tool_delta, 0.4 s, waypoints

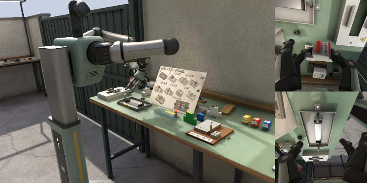R -23 452 1539, -23 95 21, -70 -1 -71, 104, tips 0 -62 145, 23 102 129, 0 60 147, -23 102 129. L -63 449 1826, -4 100 -3, -66 0 75, 38, tips 0 29 144, 23 -79 145, 0 -26 146, -23 -79 145. Base. Camera 603, -2 29 96, 100 6 0

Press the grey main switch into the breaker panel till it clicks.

R500500500500500500501t500500500i500500500m500500500r500500500 L535472501508528456486t500465484i500500500m500549471r500500500 B500500500
